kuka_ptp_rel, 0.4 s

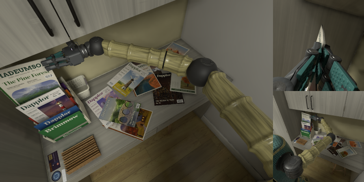R joints 82 14 100 60 -9 -48 93, 931 231 476, -5 100 5, 100 6 -4, 3. Torso joints 725. Base. Camera 340 66 909, 52 -20 -83, -46 -89 -7

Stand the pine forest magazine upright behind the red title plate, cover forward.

PTP_REL {A1 -0.03, A2 -2.79, A3 0.20, A4 -6.31, A5 0.22, A6 -5.04, A7 -1.22}
GRIP(0.1)
